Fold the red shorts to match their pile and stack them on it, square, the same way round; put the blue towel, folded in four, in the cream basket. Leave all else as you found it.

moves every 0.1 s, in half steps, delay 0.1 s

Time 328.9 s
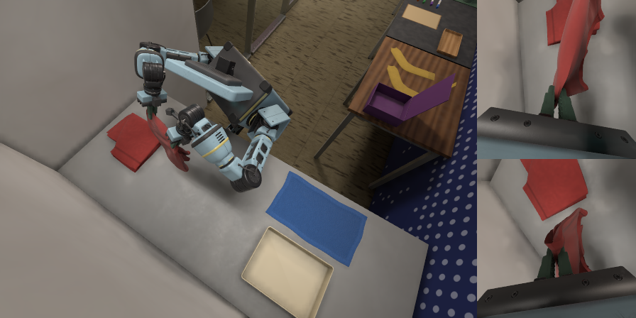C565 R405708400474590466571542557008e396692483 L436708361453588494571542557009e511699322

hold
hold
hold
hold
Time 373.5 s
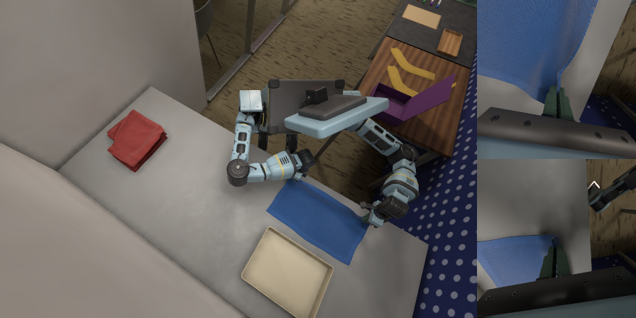C565 R582770348503600495553503585004e506717334 L664770295496600493554508584003e706729363

R487474485504500499500 L491472486
R483472480504500499500 L488470483501500499500
R481470476506502497500 L488468478501500499500
R478472471506502497500 L484470473503500497500
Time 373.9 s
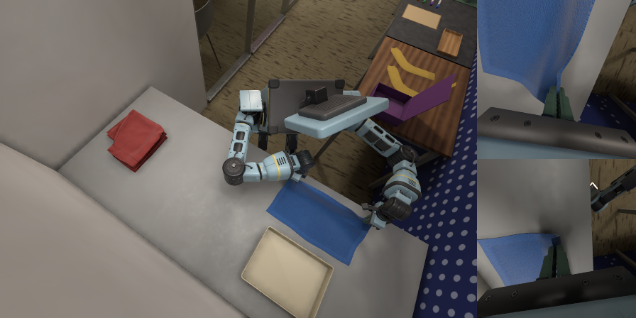C565 R580764345504600497553500585004e502715335 L662764292496600494554507584003e703726359

R476478468506500497500 L481476471
R476482465506500497500 L480480466
R474486464507500496500 L478486462501500499500
R474488461508500494500 L474488458503500497500
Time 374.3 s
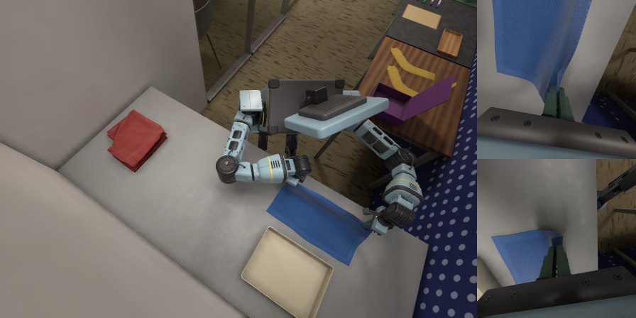C565 R575759338507600501554495584004e495715337 L658759286498600496554505584003e695723353

R473492456508500494500 L471490458503500497500
R473494456507500496500 L471494458
R474496458507500496500e477502509 L473496459500500497500
R475502459507500496500 L473502459499500499500e446486478
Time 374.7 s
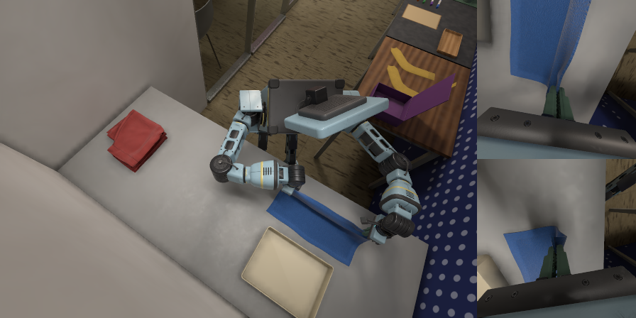C565 R569757329511599507553488584004e489717339 L653757277499600498554502584003e683720346

R475510459507500496500 L473510459496500501500e453490482
R475520462508500494500 L475518459494500503500
R475526462508500494500 L475526462494500503500
R477528464507500496500 L477530464494500503500
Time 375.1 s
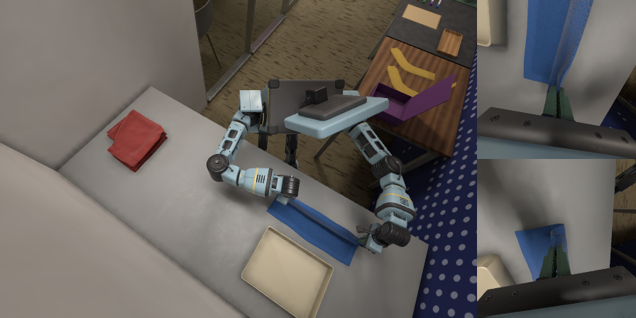C565 R564759320514598513553482583004e485719340 L647759268498600496554504584003e672718341

R477530466507500496500 L478530465494500503500
R480534469507500496500 L478532468494500503500
R481534471506500497500 L480534469493500504500
R484534473506500497500 L483534472493500504500
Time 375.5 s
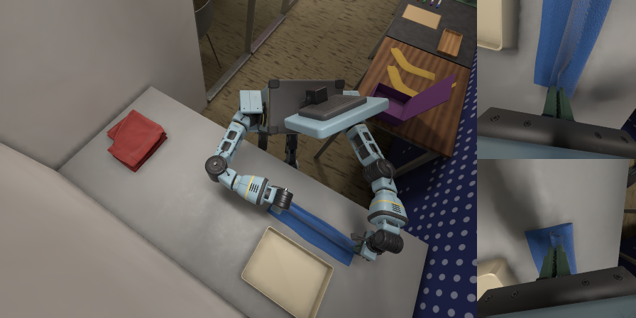C565 R559765313518597518552475582004e484724341 L642765261496600493554509584003e663720339

R487532476504500496500 L486532475493500504500
R488532480503500497500 L487532479494500503500
R488528483503500497500 L488530483494500503500
R491524489 L491524486
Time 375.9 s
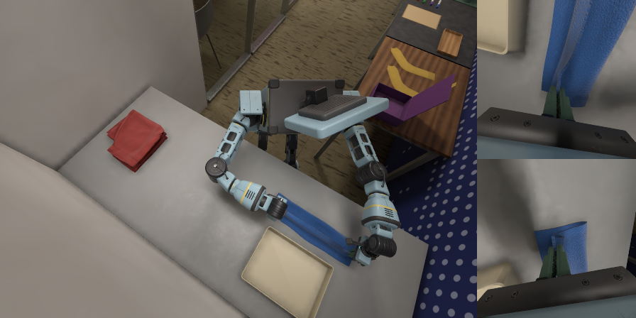C565 R556772308520596521551471581004e483728341 L639772255493599488553514584003e656723337

R494518492503500500500 L494518489496500501500
R496512493 L496512493
R499508496501500499500 L499508496499500501500
hold
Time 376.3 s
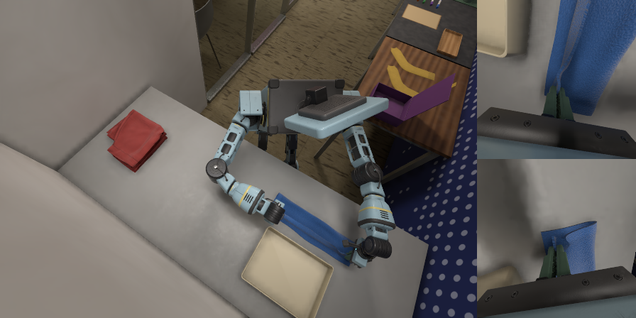C565 R554777305520595523551470580004e484730341 L638777253492599486553516583003e653725337

hold
hold
hold
R500496503 L501496501
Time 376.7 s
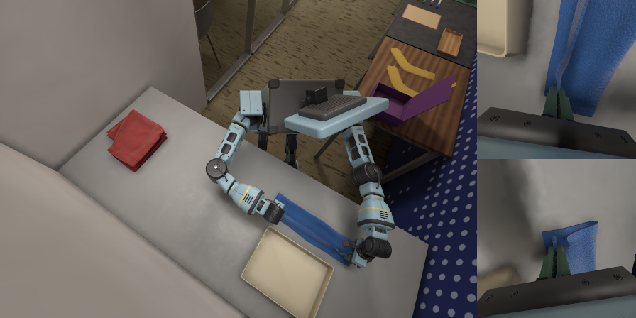C565 R554777305521595523551469581004e484731341 L637777253491599486553517583003e652725337

R501492504 L503492503
R504482507499500501500 L506482506
R506474511 L509474508
R507464515497500503500 L514464514501500499500
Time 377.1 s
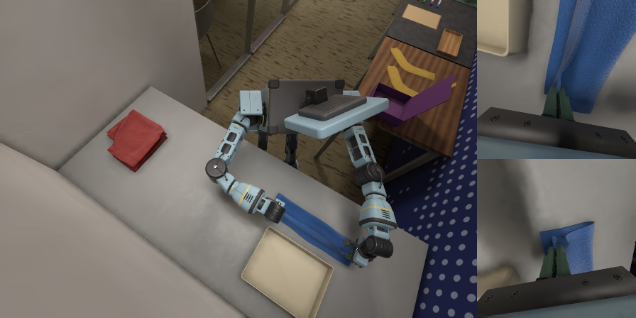C565 R555774306520595522551470581004e483730341 L638774254491599486553517583003e655725337

R509458520497500503500 L516458518
R512456525497500503500 L516456521503500500500
R512458528497500503500 L519460521
R512464528497500503500 L519464524501500499500
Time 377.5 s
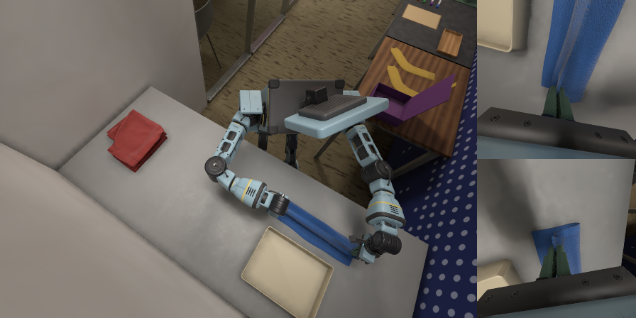C565 R557766311518596520552474581004e483725341 L641766258492599487553515583003e663722339

R513466527497500503500 L520466525501498499500e543482511
R516470530494500503500 L522468527506498497500
R516472532493500504500 L523470528507500496500
R517474534492500506500 L524476532508500494500
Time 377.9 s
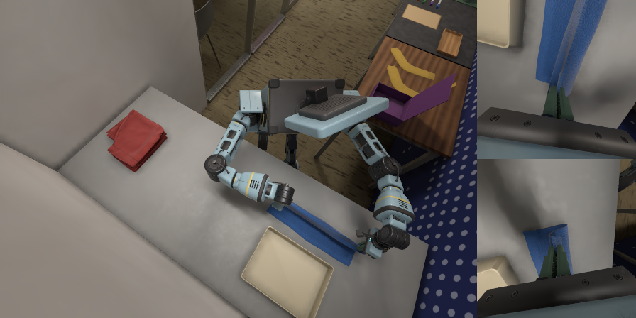C565 R560759317517597516552478582004e483721341 L645759263493599490553512584003e671719341

R520476534492498506500e511468497 L526476534508500494500
R523478536492498509500e517472494 L526478536508500494500
R523480536492500509500e517476494 L526478536508500494500
R520484534493500504500 L524484532507500493500
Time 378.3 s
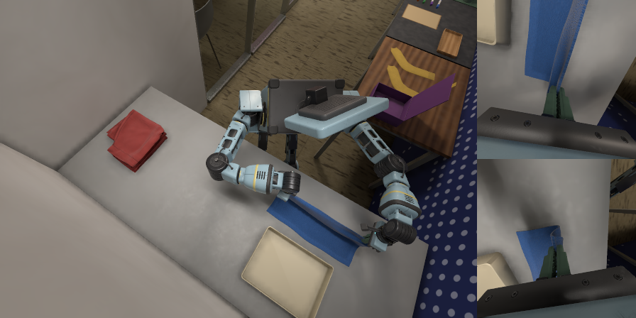C565 R565754325512599509553486584004e486716341 L650754271497600496553505584003e676717343

R516488527494500503500 L517488525506500494500
R510494518497500503500 L513494518
R507496510497500503500 L510496510
R504498504 L506500503501500499500
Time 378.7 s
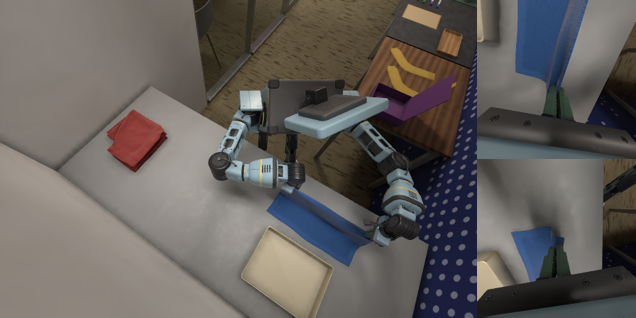C565 R568751330510599505553490584004e488713340 L653751276499600499553501584003e681716345

hold
hold
L501500499
hold
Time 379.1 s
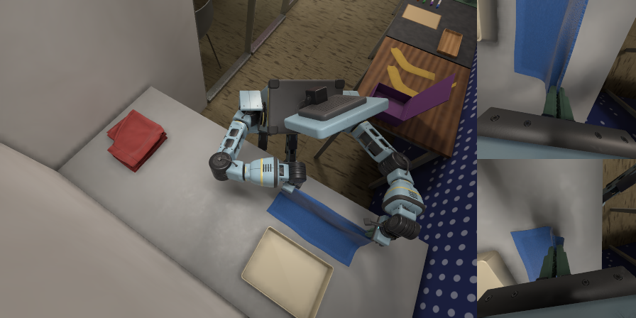C565 R568751330509599505553491584004e489712340 L653751276500600500554500584003e681716345

hold
hold
hold
hold
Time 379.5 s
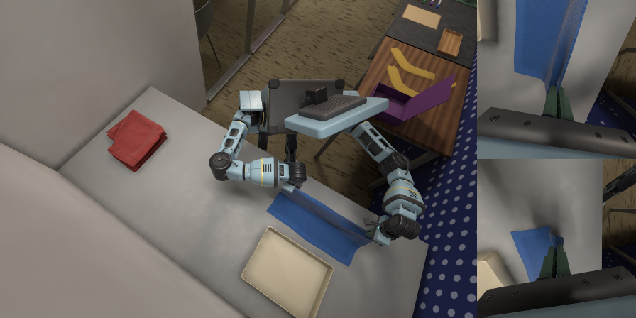C565 R568751330509599505553491584004e489712340 L653751276500600500554500584003e681716345

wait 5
R500500500501500499500 L500500500503498500500
R500500500501500496500 L501500501504498501500
R500500500503502491500 L501502501507500504500
R501502501503502486500 L501502501510500504500
R503502503504502482500 L500502503514498505500
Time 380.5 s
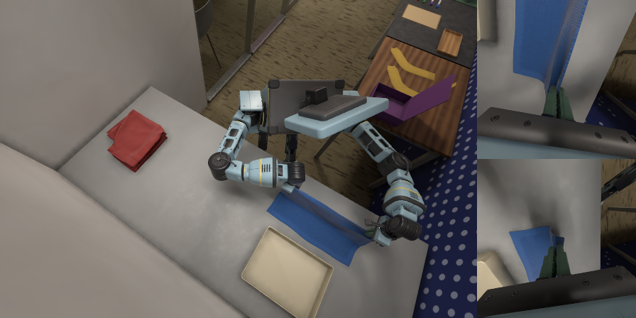C565 R569751330513599506554488584004e488713340 L654751277498600503553499585003e680716345

R503500503505504480500 L500500506516498507500
R506500503505504480500 L500500506516498507500
R506500503507504479500 L501500504516500507500
R506500503505504477500 L501500504516498507500
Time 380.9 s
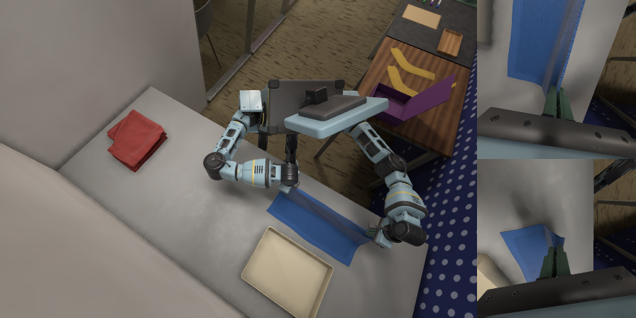C565 R569751331526596508553478582004e482718342 L654751278493599513552492585003e675715343

R503500503505504477500 L499502507518498507500
R504498504504504479500 L497506509520500508500
R506498503505504480500 L499502507517500505500
R504498501505504480500 L500498506511498503500
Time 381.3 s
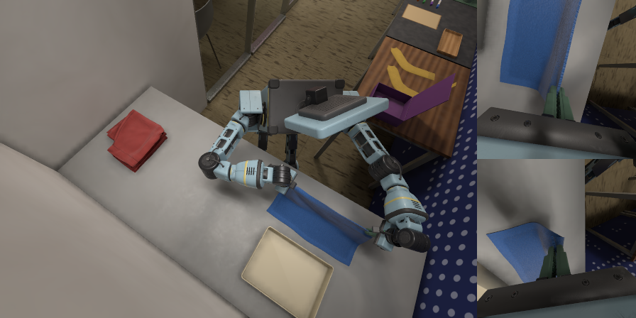C565 R570751331542590511551467579004e476723345 L654752279486596526552484584003e666714340

R501498501504504484500 L501494501506498503500e449488492
R501500501503502491500 L501496499e466496495
L501496499500500500500e484498499
Le497498500
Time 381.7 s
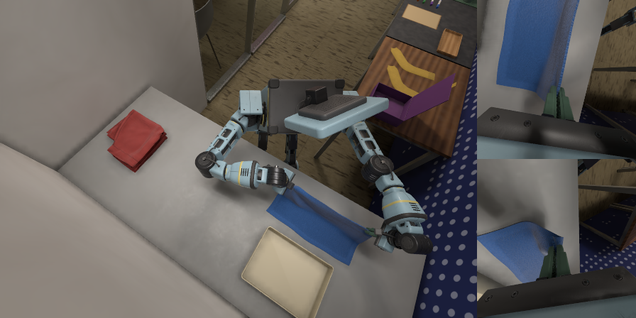C565 R571751332551585512549460577004e473726347 L654751279484594531552481584003e655711338

R500498500499500499500 L500500500500500500500
hold
L500500500
hold
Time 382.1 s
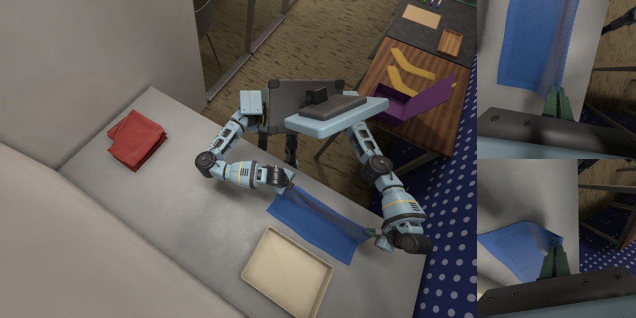C565 R571751332552585511549460577004e473727348 L654751279484594531552481584003e655711338

hold
L499500501
R501500501503500497500 L499500504501500501500e500502500
R501500501501500496500 L499500504503500503500e499502499
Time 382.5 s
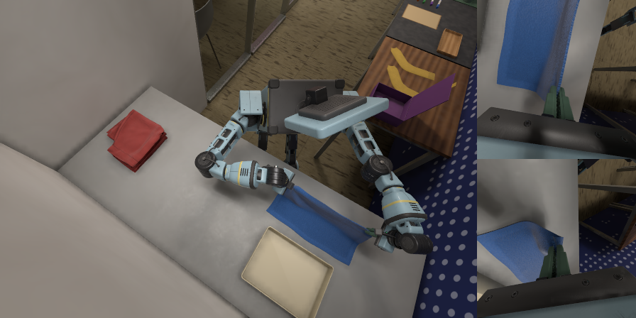C565 R571751332552585511549460577004e473727348 L654751279484594531552481584003e655711338

Le496498499
hold
R500500500
hold
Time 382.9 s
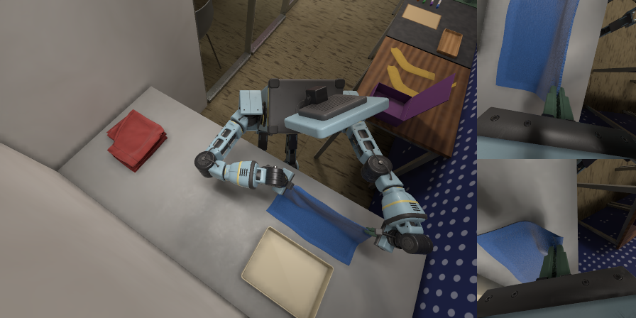C565 R571751332553584512548458577004e472727348 L654751280483593532552481583003e655711338

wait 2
Le516496501
R501502501 L501502501e525496503
R503504506501500501500 L504504501500502497500e537492505
R504506510503498503500 L509506503499502496500e548490511
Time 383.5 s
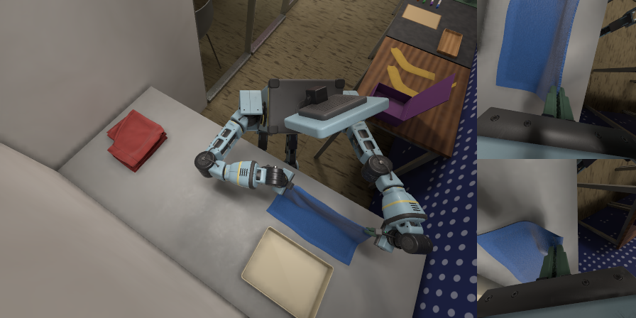C565 R571751332553584512548458577004e472727348 L653751280483593532552481583003e657710339

R504508510503498506500e506502494 L509512506497500494500e557488513
R506510511503498508500 L509514508494500494500
R506510511503496508500 L510516510494502494500
R506512511504494510500 L509516508494502492500
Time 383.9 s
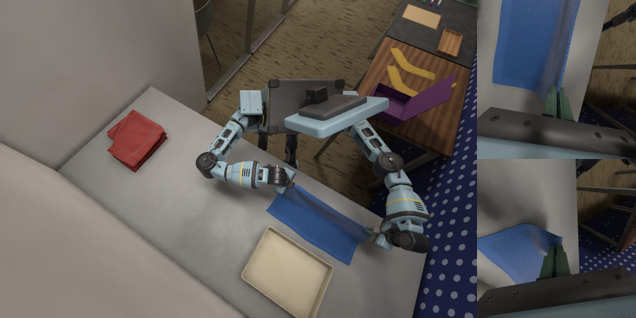C565 R572753334550586514549459577004e474727347 L655754281487595530552481583003e668708341

R503512508504494513500 L506516506493502490500
R500510506504494516500 L506512503491504489500
R497506503504494516500 L504508499490504487500
R493502496504494513500 L497500489487504490500
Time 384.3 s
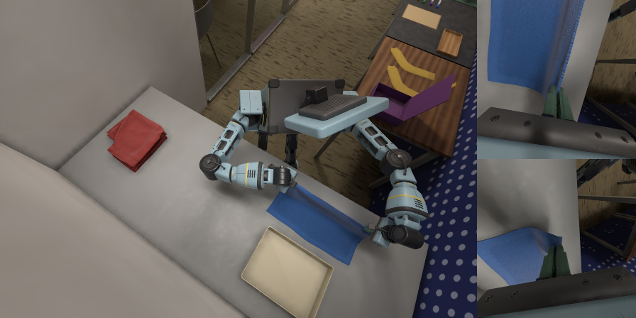C565 R573755336541589518549461578004e479726344 L656757283494597525552482583003e676707344

R489498486504494513500 L488494478486502492500
R483494475503494514500 L480492466484502493500
R480494469503496514500 L473492459484502493500
R477500464502496510500 L473498459486502497500
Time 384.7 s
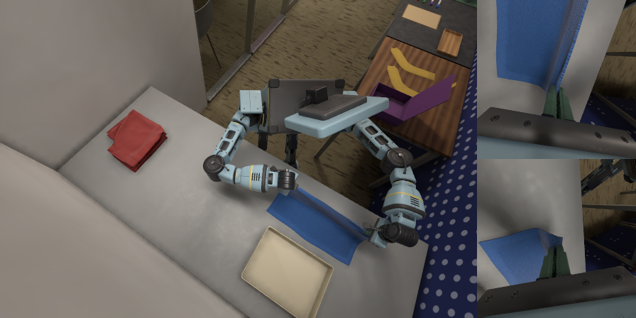C565 R571755333531592522550464579004e483723342 L654756278501599515553487584003e674705344

R475506462503498506500 L473504459484500502500
R475512459 L474512458484500504500
R473516459501498504500 L474516458484500504500
R473518459 L474518461486500506500
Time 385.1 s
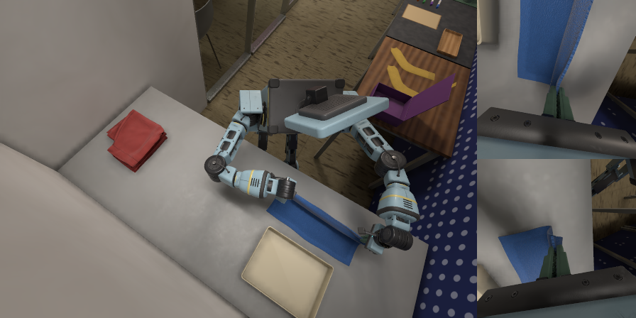C565 R566756325526593525551465579004e483723341 L649757270501600505553496584003e667706341

R475520462 L477520464486500506500
R478526465500500503500 L478526465487500504500
R478532468499500504500 L478530465489500506500
R481536471496498504500 L478536468490500507500
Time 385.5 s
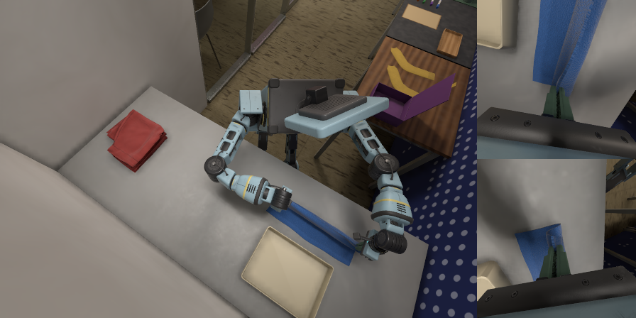C565 R560760317524594525551466579004e483725341 L644761262497600495553506584003e661710339

R483538472 L483538472492500506500
R486538478496500504500 L487538476492500503500
R487538482496500504500 L487536479493500504500
R490534485494500503500 L490534485494500503500
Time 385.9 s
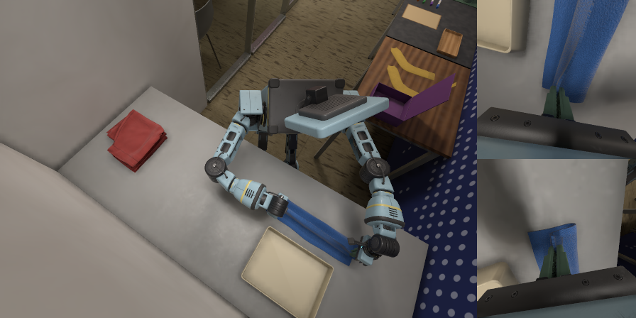C565 R557768311521595523551469580004e483728342 L640769256493599489553513584003e655716338

R493530487e494502503 L493530487496500501500
R496524493497500503500e500502500 L496524490
R496518496497500503500e500504500 L496518493499500501500
R497514497 L497514494
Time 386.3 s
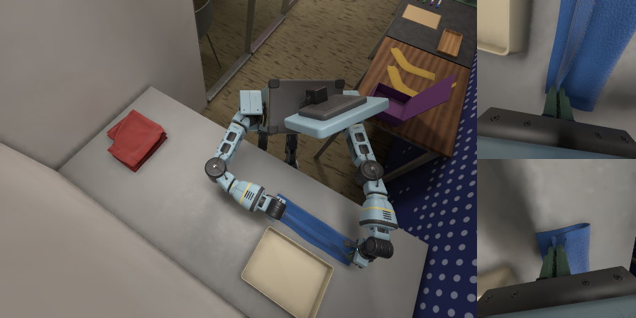C565 R555775308519596521552472581004e483729342 L638776253492599486553516583003e651721337

R497510497499500501500 L500508497
L499504499
hold
hold
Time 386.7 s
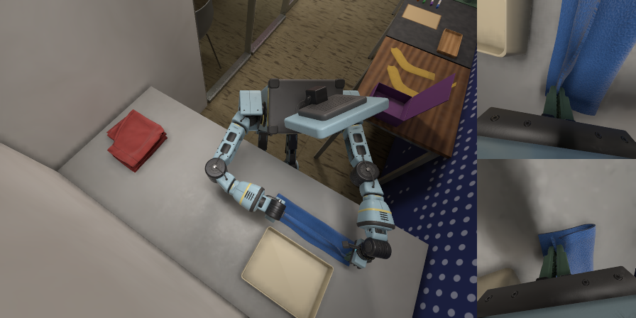C565 R555777307518596520552474581004e483730342 L638778252491599486553516583003e648722337

hold
R500496500 L501496499497500500500
R500486500e500486503 L501486499e497484500
R500480500e500478503 L501478499e462486502
R500484500e499480501 L496482501e465492502
